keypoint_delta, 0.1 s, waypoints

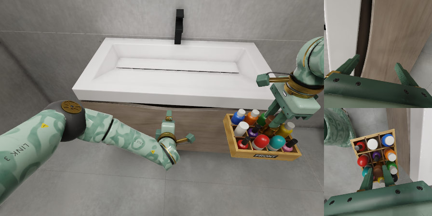R 332 373 268, 2 100 -1, 6 1 100, 26. L 29 555 372, 8 48 87, -4 88 -48, 101. Base. Head 0 50. Camera 1273, 0 77 64, 100 0 0

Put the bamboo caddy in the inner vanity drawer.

R500496500501501525498500473 L501515516500504498499495503 B500500500 E500500
